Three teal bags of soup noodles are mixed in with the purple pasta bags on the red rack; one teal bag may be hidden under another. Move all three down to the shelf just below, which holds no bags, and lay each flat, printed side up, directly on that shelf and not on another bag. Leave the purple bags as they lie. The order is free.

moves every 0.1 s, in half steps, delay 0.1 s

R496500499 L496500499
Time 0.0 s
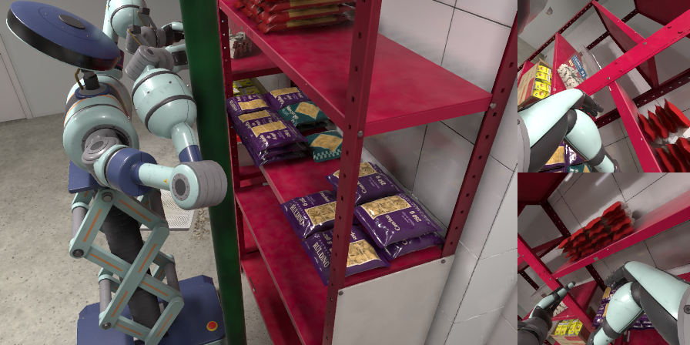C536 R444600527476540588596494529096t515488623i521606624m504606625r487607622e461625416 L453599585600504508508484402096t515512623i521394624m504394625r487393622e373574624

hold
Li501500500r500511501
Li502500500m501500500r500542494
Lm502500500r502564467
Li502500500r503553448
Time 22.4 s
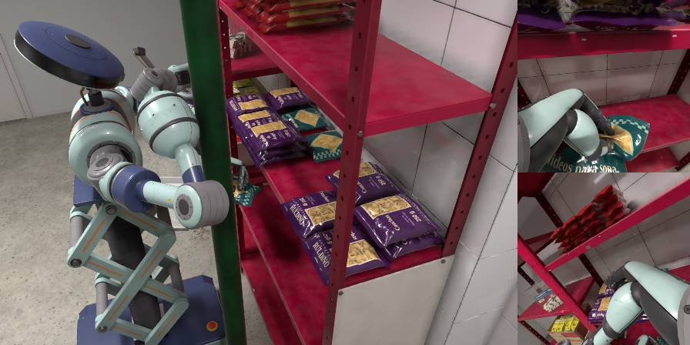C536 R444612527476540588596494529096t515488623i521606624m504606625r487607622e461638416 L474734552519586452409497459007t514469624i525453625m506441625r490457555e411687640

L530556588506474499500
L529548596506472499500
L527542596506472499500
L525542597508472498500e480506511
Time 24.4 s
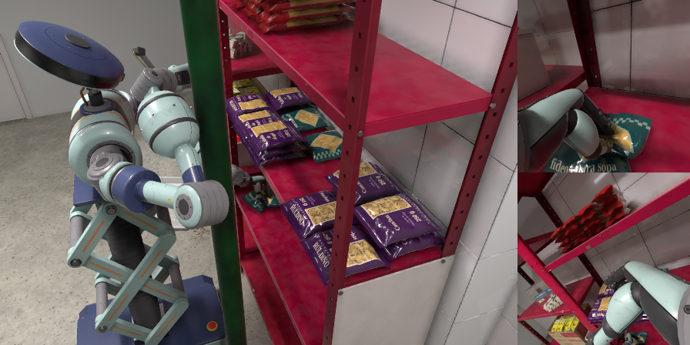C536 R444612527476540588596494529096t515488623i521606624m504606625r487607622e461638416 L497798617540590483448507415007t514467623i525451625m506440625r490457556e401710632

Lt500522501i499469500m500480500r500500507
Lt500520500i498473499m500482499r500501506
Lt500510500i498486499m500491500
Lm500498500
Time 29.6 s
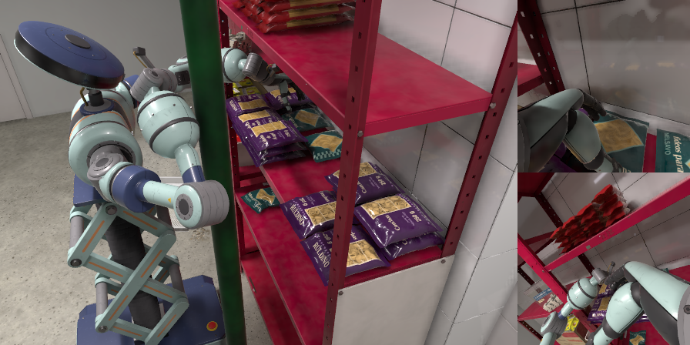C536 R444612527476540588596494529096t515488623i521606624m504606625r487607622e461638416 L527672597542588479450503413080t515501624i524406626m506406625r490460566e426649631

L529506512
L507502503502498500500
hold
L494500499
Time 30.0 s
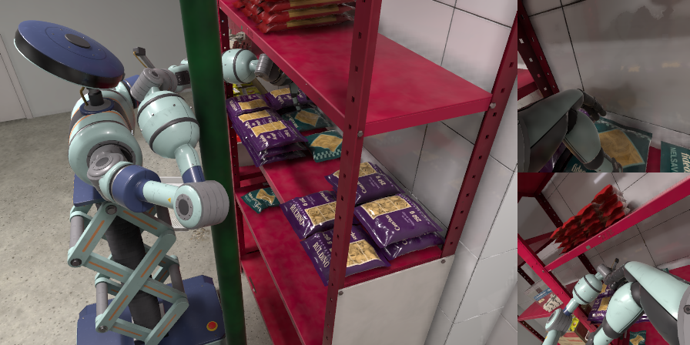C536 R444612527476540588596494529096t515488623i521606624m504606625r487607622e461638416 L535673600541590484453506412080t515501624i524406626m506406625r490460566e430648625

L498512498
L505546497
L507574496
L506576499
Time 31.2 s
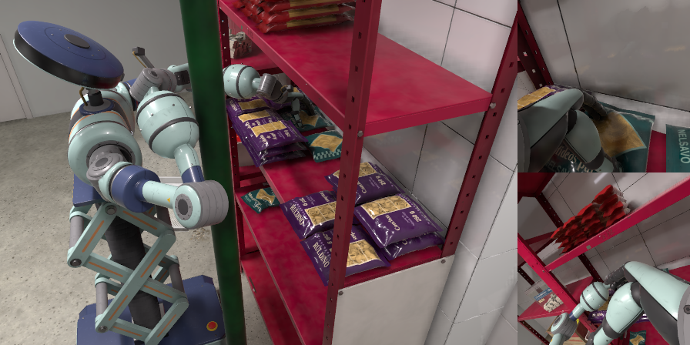C536 R443612527476540588596494529096t515488623i521606624m504606625r487607622e461638416 L537690599542590484453506412080t516500624i524406625m507406625r490460566e431657625

L498512498t499496500i500505500m499504500
L498514498t499495500i500507500m500505500
Lt499495500i500507500m500506500
Lt499494500i500507500
Lt499494500i500507500m499505500
Lt499493501i499507501m499505501
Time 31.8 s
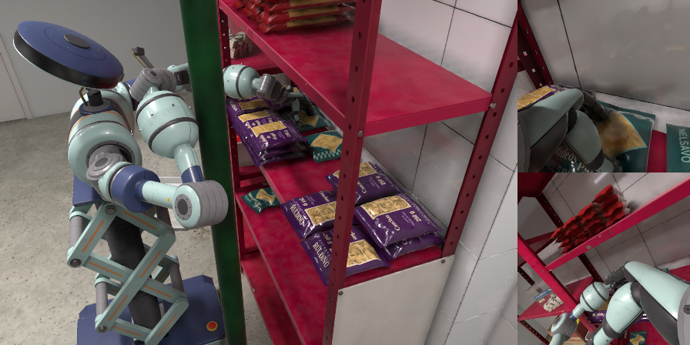C536 R443612527476540588596494529096t515488623i521606624m504606625r487607622e461638416 L537690599542589484453506412073t516499624i524413625m507410625r490460566e431657625

Li499507501m499505501
Lt499493500m499505500
Lt499495500i500505500m500505500
Lm500505500
Lt499493500
Lt499493500i499505499m499505500
hold
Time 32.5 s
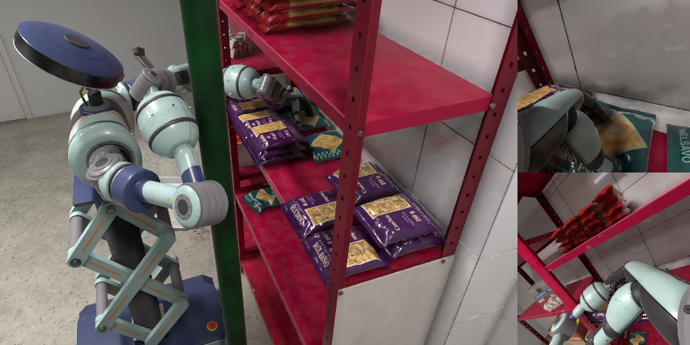C536 R443612527476540588596494529096t515488623i521606624m504606625r487607622e461638416 L537690600542590484453506412067t516497624i525417626m507414625r490460566e431657625

Lt499498500i499505500m499505500
Li499505500m500505500
hold
Li500505500
Li500505500m499505501
hold
Li499505500m499505500
Li499506500m500506500
hold
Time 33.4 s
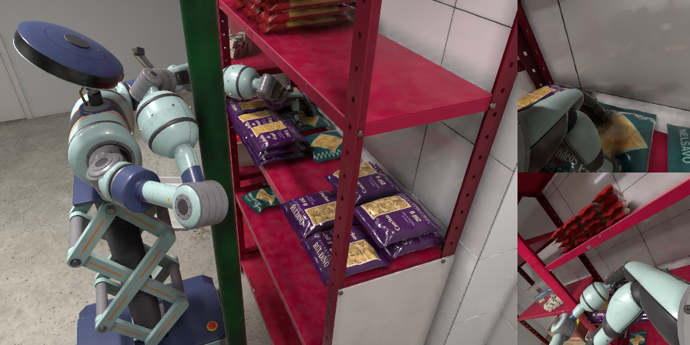C536 R443612527476540588596494529096t515488623i521606624m504606625r487607622e461638416 L537690600542590484453506412063t516498624i524421626m507419625r490460566e431657625

Li499506500
Li499506500m499501500
Li499507500
Li500508499
Lt499493501i499505499m500502500
Lt500484500i499509498m500507499r500500498
Lt500476499i498513497m500510498r500500497
Li498512498
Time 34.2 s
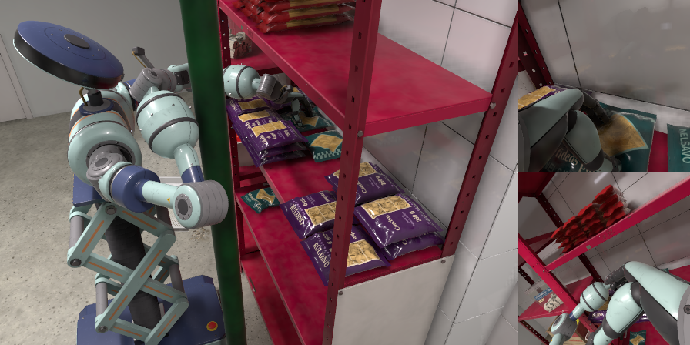C536 R443612527476540588596494529096t515488623i521606624m504606625r487607622e461638416 L537690600542589484453506412059t516496624i524424626m507420625r490460565e431657625

Lt500481498i499511498m499509498r500500497
Lt500484498i499511498m499508499r500500497
Li499510498m499508499
Lt499487498i499510498m500507499r500500497
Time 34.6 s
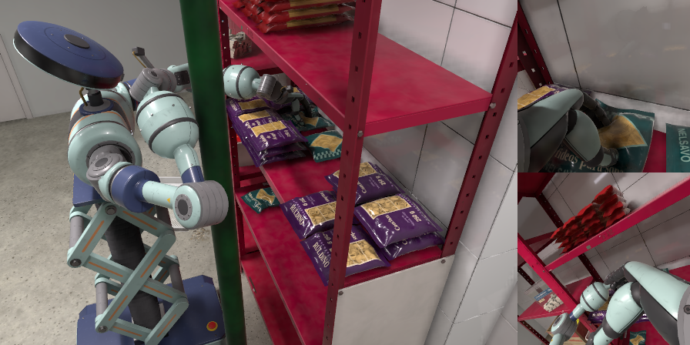C536 R443612527476540588596494529096t515488623i521606624m504606625r487607622e461638416 L537690599542589484453506412038t517483624i524432625m506428623r490460561e431657625

Lt499487498i499509499m500507500
Li499509499r500499497
Lt499487498m500506500
Lt499487498i499509498m500507499r500499498
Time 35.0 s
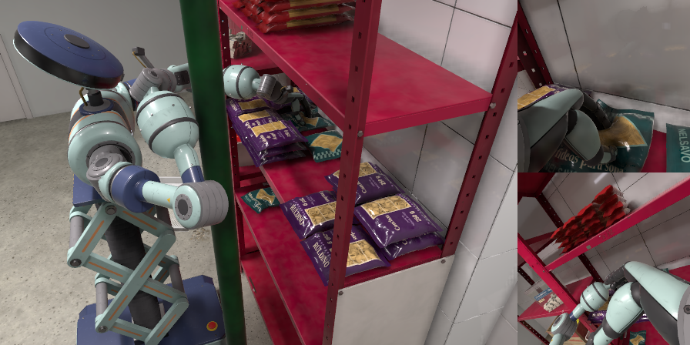C536 R443612527476540588596494529096t515488623i521606624m504606625r487607622e461638416 L537690599542589484453506412029t517479624i524437625m506433624r490459558e431657625

Lt499487498i499509498m500507499r500499499
Li499509498
Lt499487497i499509498m499507499r500499499
Lt499487497i499509498
Lm499506499
Lt499488497i498508497m500506499
Lt499488497m500506499
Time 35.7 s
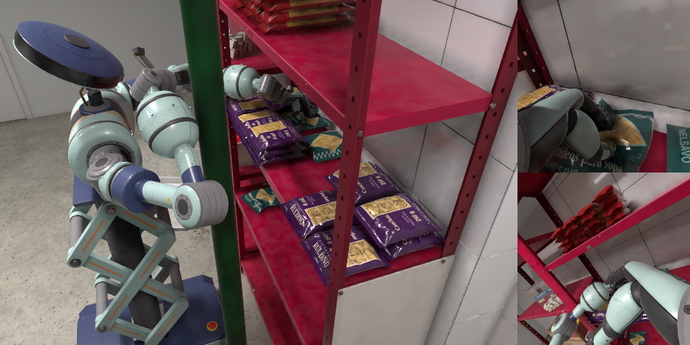C536 R443612527476540588596494529096t515488623i521606624m504606625r487607622e461638416 L537690599542589485453507412017t517473623i524444625m506439623r490457556e431657625

Lt500488497m500506499
Li499507498
hold
Lt500489498m499505499
Lt499488498i499507498
L497512497i499508498m499506499
Lt499488497m500507499
Lt500488496i498509497m500508498
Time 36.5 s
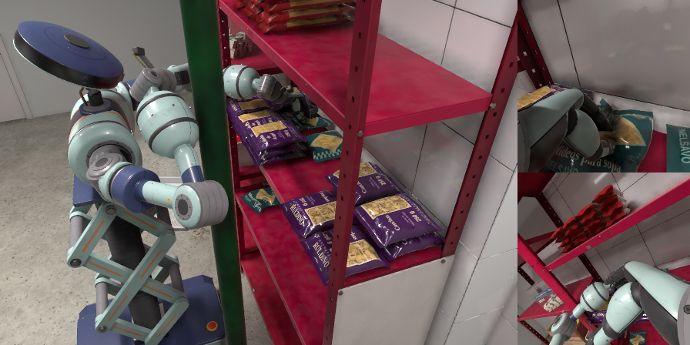C536 R443612527476540588596494529096t515488623i521606624m504606625r487607622e461638416 L537690599542589485453507412012t517470624i524446625m506440624r490457556e431657625

L497506497t500487496
L497498497
L497488497i498508497m499507498
L495478497
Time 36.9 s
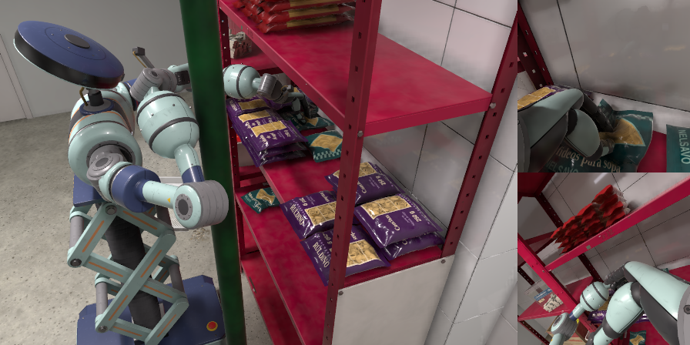C536 R444612527476540588596494529096t515488623i521606624m504606625r487607622e461638416 L537690599542590485453507412009t517469623i524447625m507443624r490457556e431657625

L495462497i498508497
L494444499t501487497m499506498
L493420497500500498500i498508498
L493402497e511454475
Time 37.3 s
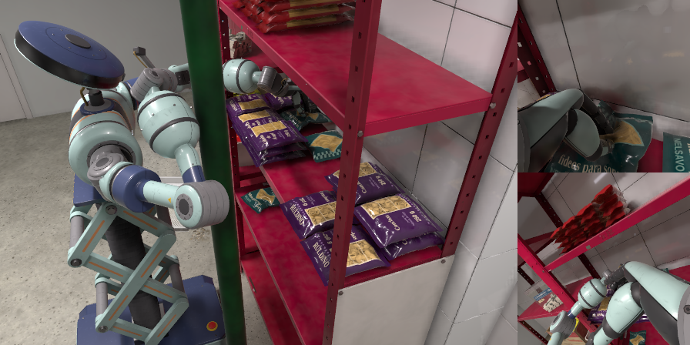C536 R444612527476540588596494529096t515488623i521606624m504606625r487607622e461638416 L537682599541590484453506412007t515468623i524449625m506445624r490457556e431654624

L491396496500500498500t501487496i498509497m500506497e510450473
L489398498t501486496i498509497m500506498e510452471
L489434498
Lm500506498
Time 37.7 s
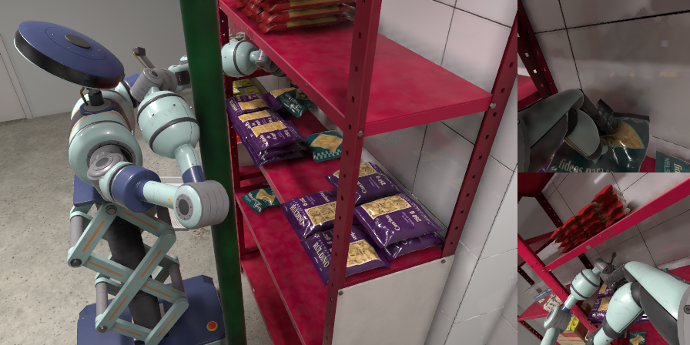C536 R444612527476540588596494529096t515488623i521606624m504606625r487607622e461638416 L536662599542589484454506412004t515467624i524450625m506446625r490457556e431643622

Lt501486496i497509497m500507497
Lt501485496m500507497
hold
Lm499507497
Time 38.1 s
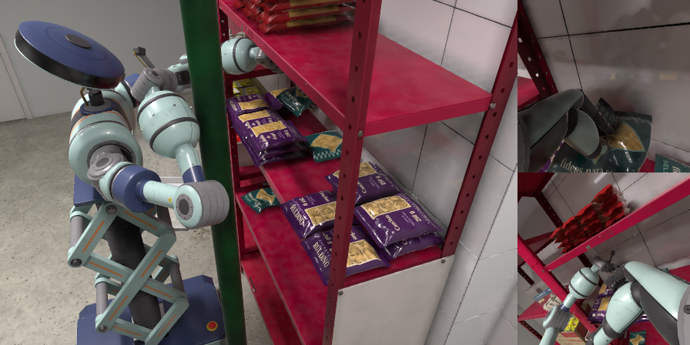C536 R444612528476540588596494529096t515488623i521606624m504606625r487607622e461638416 L536661599542589484454506412003t514467624i524451625m507447625r490457556e431642622

L496516499t503485495i497509496
L498554498
L500582500m499507496
L500588502
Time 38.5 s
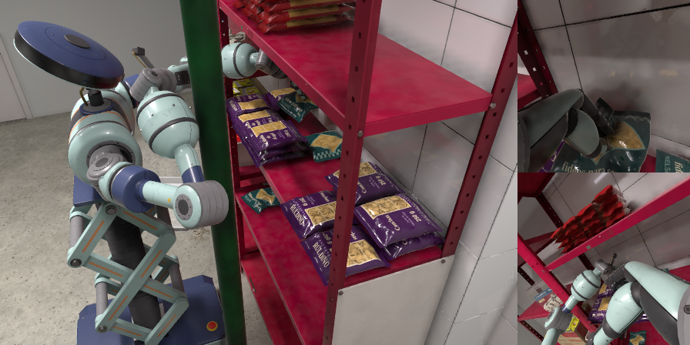C536 R444612527476540588596494529096t515488623i521606624m504606625r487607622e461638416 L536668599542589484453506412002t514466624i524451625m506448625r490457556e431644623

L500576502500500502500e512542489
L498564498m500507497e512532487
L497540497t503490497i499504498m500502498r500500501
Lt502509502i503483504m501483503r500501504
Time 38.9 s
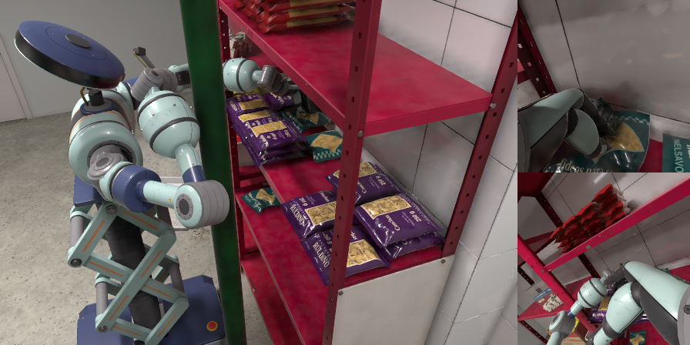C536 R444612527476540588596494529096t515488623i521606624m504606625r487607622e461638416 L537684599541590484453506412001t513466624i524452625m506448625r490457556e431653624

Lt501530502i504462503m501466502r500501505
Lt501537501i501460501m500463501r500503507
Lt500531499i498468497r500502507
Lt500515498i497482497m500484498r500501505
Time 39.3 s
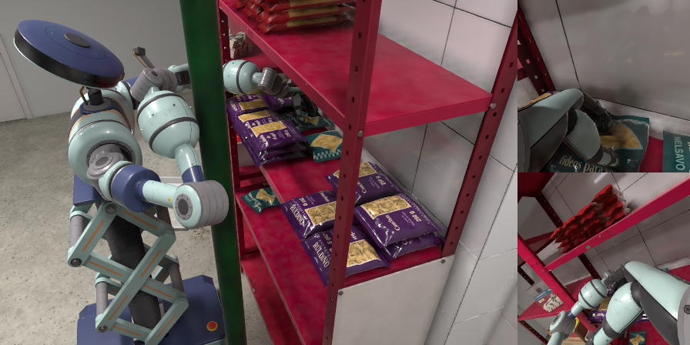C536 R444612527476540588596494529096t515488623i521606624m504606625r487607622e461638416 L537685599541590484453506412065t515494626i527415628m507414627r490460562e431654624

hold
L496496499m500495499
L493486497
L491472496
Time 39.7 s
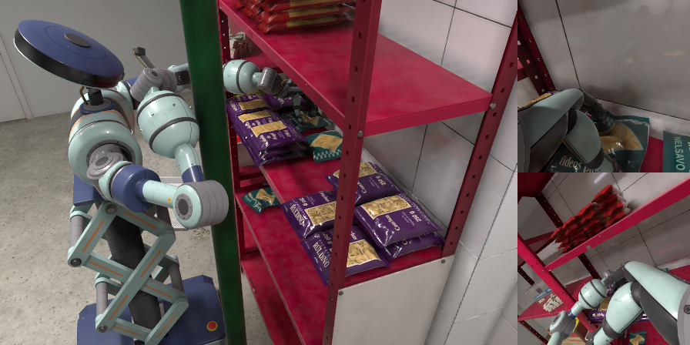C536 R444612527476540588596494529096t515488623i521606624m504606625r487607622e461638416 L537685599541590484453506412086t515504624i524403626m506403625r490460566e431654624

L487452495
L485438495
L487450497
L493476497
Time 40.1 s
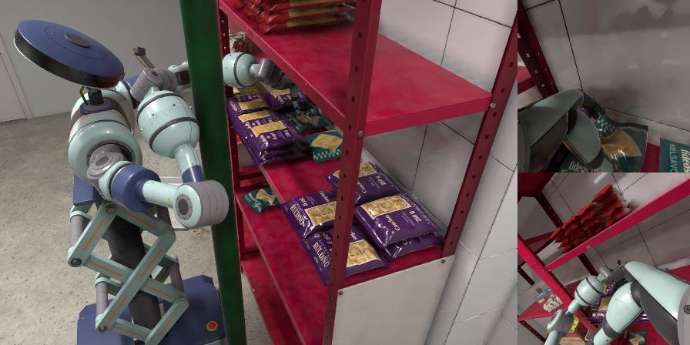C536 R444612527476540588596494529096t515488623i521606624m504606625r487607622e461638416 L535674599541590484453506412087t515504624i524402626m506403625r490460566e431650624

hold
L498498498
hold
hold
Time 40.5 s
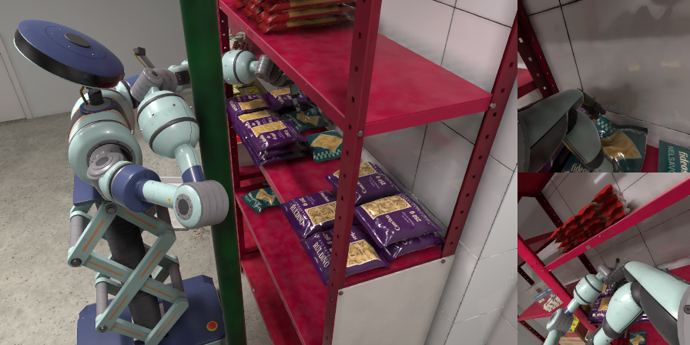C536 R444612527476540588596494529096t515488623i521606624m504606625r487607622e461638416 L535673598541590484453506412087t515504624i524402626m506403625r490460566e431649624

hold
hold
hold
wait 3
L500536502
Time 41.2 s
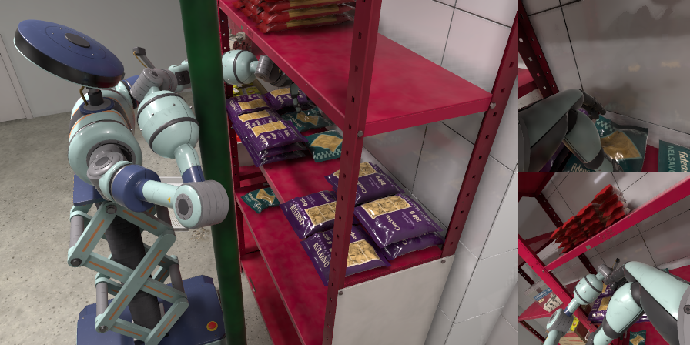C536 R444612527476540588596494529096t515488623i521606624m504606625r487607622e461638416 L535673598541590484453506412087t515504624i524402626m506403625r490460566e431649624

L507570505e512536487
L507584505
L505566505
L500546500
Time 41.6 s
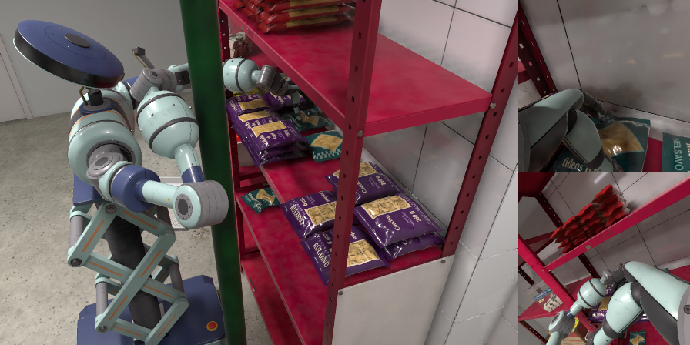C536 R444612527476540588596494529096t515488623i521606624m504606625r487607622e461638416 L537685599541590484453506412087t515504624i524402626m506403625r490460566e431653625

L498526498
L496518499
Li499500499
Li499501499
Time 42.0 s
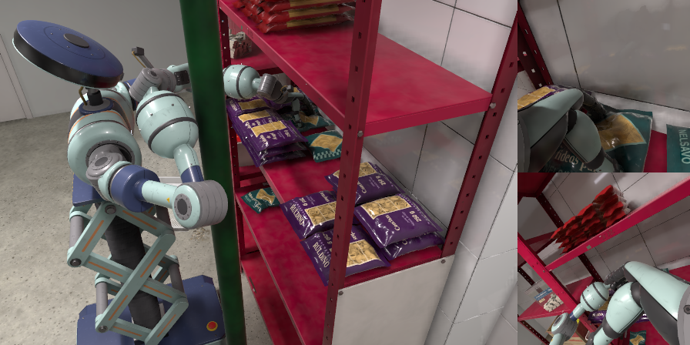C536 R443612527476540588596494529096t515488623i521606624m504606625r487607622e461638416 L537690600542589484453506412088t516504624i524402626m507402625r490460566e431657625

hold
hold
L497512497t499496500i500504500m499503500
L500516498t499494500i500507500m499506500
L500516498t499493500i500507500
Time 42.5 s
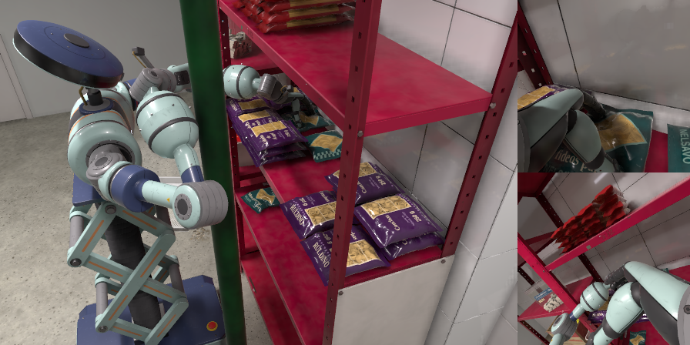C536 R443612527476540588596494529096t515488623i521606624m504606625r487607622e461638416 L537690600542590484453506412088t516505624i523403625m507402625r490460566e431657625

Lt499492501i500507501m499506501
Lt499492501i500508501m499506501
Lt499492501
Lm499505500
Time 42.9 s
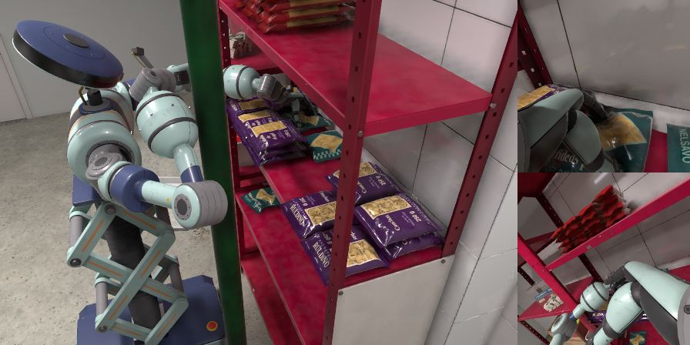C536 R443612527476540588596494529096t515488623i521606624m504606625r487607622e461638416 L537691600542589484453506412081t516503624i524410625m507405625r490460566e431657625

Lm499505500
hold
Li500504500m499505501
hold
Lt499497501i500504500m499505500
Li500505500
hold
Lt499497500i500505500m499505500
Lt499498500i500505500
Lm499505500
Li500505500
Lm499505501
Li500505500
Lt499497501
Lm499505500
Li500505500
hold
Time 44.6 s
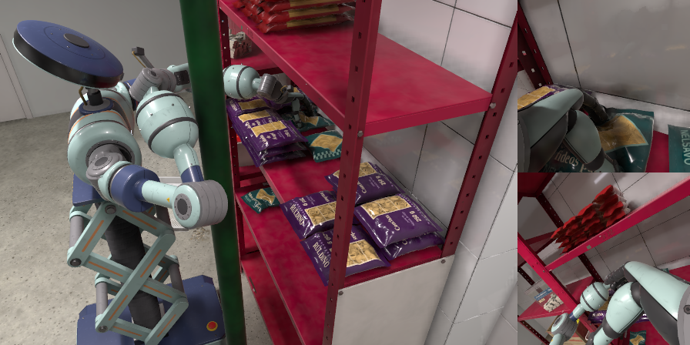C536 R443612527476540588596494529096t515488623i521606624m504606625r487607622e461638416 L537691600542589484453506412077t516506624i524418626m507411625r490460566e431657625

Lt499497501m499505500
Li499505500
Lt499498500
Lm499505500
Lt499499500i500505499
hold
Li500505500
Li500505500m499505500
hold
Lt499497501i500505500
Li500505500
Li500506500m499505501
Lm499505500
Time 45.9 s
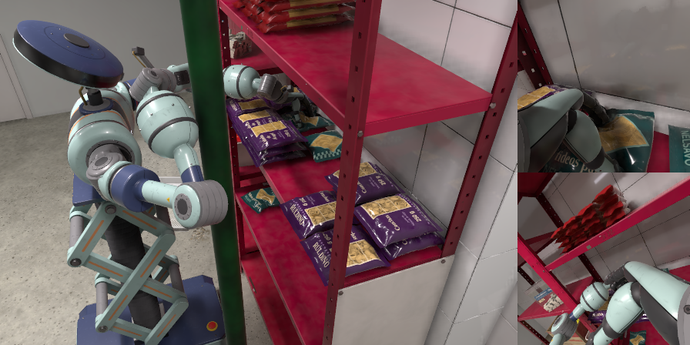C536 R443612527476540588596494529096t515488623i521606624m504606625r487607622e461638416 L537691600542589484453506412074t516507624i524422626m507414625r490460566e431657625

Li499507499
Lt499498500i499507499m499505500
Li499507499
Li500501499m499505500
Li500501500
Lm499505500
Lt499493501m499501500
Lt499484503i499507499m499506500r500500498
Lt500476502i499511498m499510499r500500497
Lt500476502
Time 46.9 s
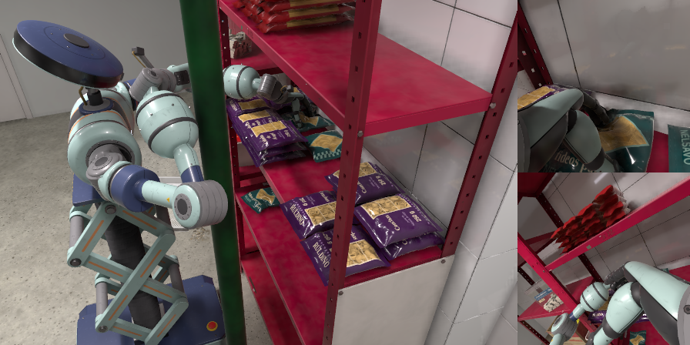C536 R443612527476540588596494529096t515488623i521606624m504606625r487607622e461638416 L537691600542589484453506412070t516505624i524424626m507416625r490460565e431657625

Lt499480501r500500497
Li499507499m499507499r500500497
Lt499487499m499507499
Lr500500497
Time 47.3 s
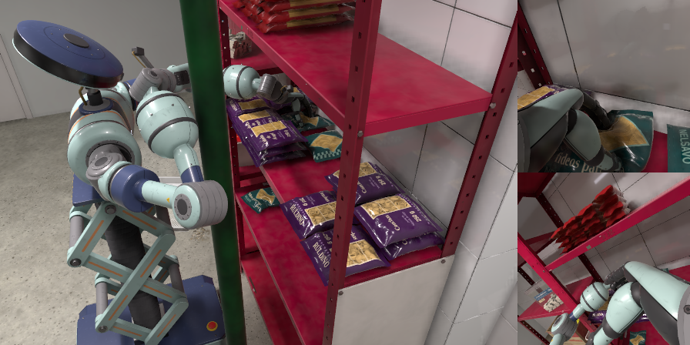C536 R443612527476540588596494529096t515488623i521606624m504606625r487607622e461638416 L537690600542589484453506412055t517495626i524430625m507420625r490460562e431657625

Lt499488499i500506499m499507499
Lt499487499i500507499m499509499r500499497
Lt498487499i499508499m499510499
Lt498486499i499509499m499510499r500499498
Lt498486498i499509498m499510499r500499499
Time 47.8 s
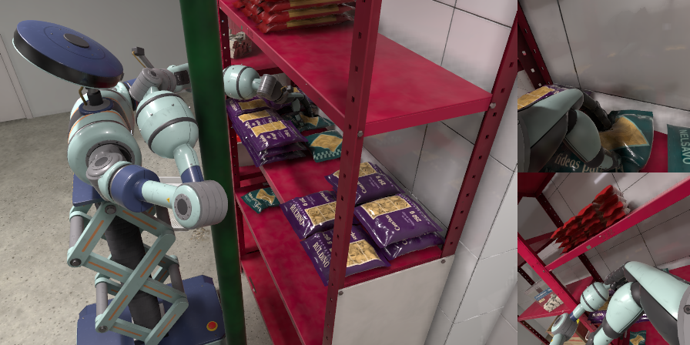C536 R443612527476540588596494529096t515488623i521606624m504606625r487607622e461638416 L537691600542589484453506412047t517490625i523434625m507424624r490459557e431657625

Lt499485498i499509498m499511499r500499499
Lt499485498i499509498r500499499
Lt499486499i499509499m499511499r500499499
Lt499486499m499511499
